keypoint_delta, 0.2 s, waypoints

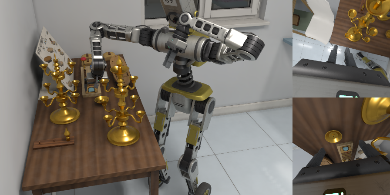R -297 817 1550, -19 88 43, -96 -6 -29, 108. L 86 536 1234, -42 88 -24, -25 15 96, 24. Base. Camera 1743, 0 50 87, 100 1 0

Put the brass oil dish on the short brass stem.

R499535530526493495518504527 L500500500 B500500500
